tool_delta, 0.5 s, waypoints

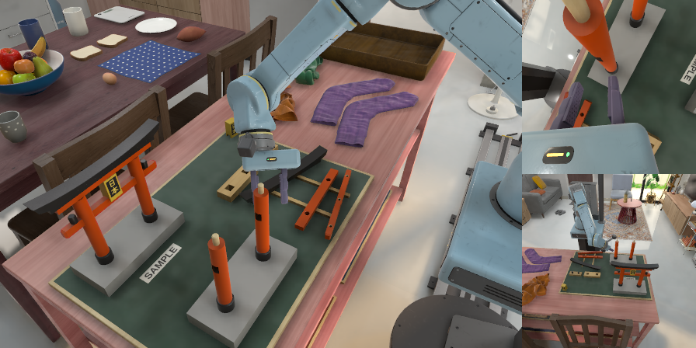R -15 508 509, 5 71 -70, -100 -1 -8, 39. Base. Camera 660, -2 66 75, 100 3 0

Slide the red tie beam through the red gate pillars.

R426415456487498514497 B500500500
